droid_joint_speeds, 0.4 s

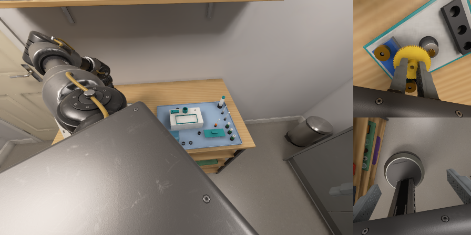R joints 125 33 -106 130 -74 25 -173, 408 -206 393, 0 0 -100, 0 -100 0, 110. L joints 80 100 -129 74 -42 14 83, 142 774 75, 0 0 -100, -23 97 0, 16. Torso joints 896. Base. Head 52 54. Camera 95 57 732, 37 46 -81, 78 -62 0

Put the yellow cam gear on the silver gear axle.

[0.00, 0.01, 0.00, 0.01, 0.00, 0.00, 0.00, 0.00, 0.00, 0.00, 0.00, 0.01, 0.00, -0.01, 0.00, 0.73, 0.000, 0.000, 0.000, 0.000, 0.00, 0.00]
